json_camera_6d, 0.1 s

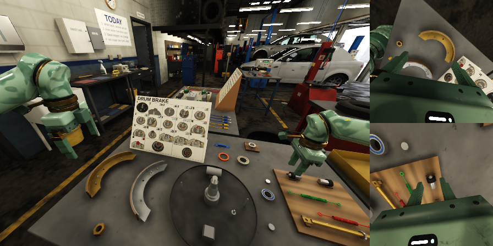R 450 183 504, 1 86 50, 28 -49 83, 42. L -330 62 403, 0 86 52, -11 -51 85, 110. Base. Head 14 31. Camera 1344, 0 -86 -51
{"right": {"position": [0.450, 0.183, 0.504], "rotation": [-0.959, -0.133, 0.249, 0.282, -0.487, 0.827], "gripper": 0.042}, "left": {"position": [-0.330, 0.062, 0.403], "rotation": [-0.994, 0.058, -0.091, -0.108, -0.514, 0.851], "gripper": 0.110}, "base": [0.000, 0.000, 0.000], "head": [0.251, 0.534]}

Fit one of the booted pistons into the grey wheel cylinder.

{"right": {"position": [0.448, 0.203, 0.515], "rotation": [-0.959, -0.135, 0.250, 0.284, -0.488, 0.826], "gripper": 0.042}, "left": {"position": [-0.330, 0.062, 0.403], "rotation": [-0.994, 0.058, -0.091, -0.108, -0.514, 0.851], "gripper": 0.110}, "base": [0.000, 0.000, 0.000], "head": [0.251, 0.534]}
